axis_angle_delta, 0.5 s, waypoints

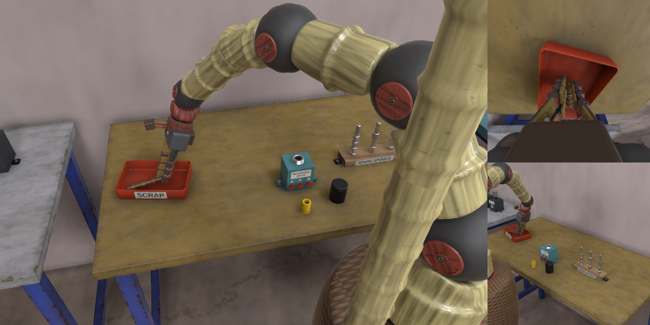R 668 381 856, 0 37 -93, -100 3 1, 11. Camera -191 394 1610, 72 -22 -65, -30 -95 -2

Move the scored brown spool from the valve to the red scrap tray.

position: -0.1 -0.1 -0.3; rotation: -0.97 0.26 0.02 1.6; gripper: 3.0
